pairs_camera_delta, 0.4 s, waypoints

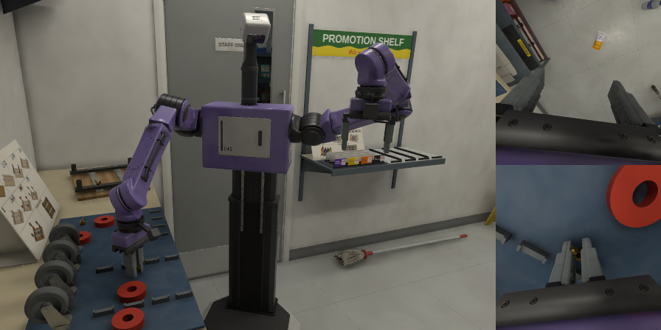R -304 282 927, -2 96 28, -40 25 -88, 14. L 304 -48 893, -2 96 27, 98 7 -20, 94. Base. Camera 550, 2 -96 -27

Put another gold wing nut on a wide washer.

R: position x=-7 y=-27 z=-3 rotation rx=+0.0 ry=+0.5 rz=+0.1 grip=-14 | L: position x=+0 y=+0 z=+0 rotation rx=-0.1 ry=+0.0 rz=+0.0 | base forward=+0 left=+0 turn_left=+0.0
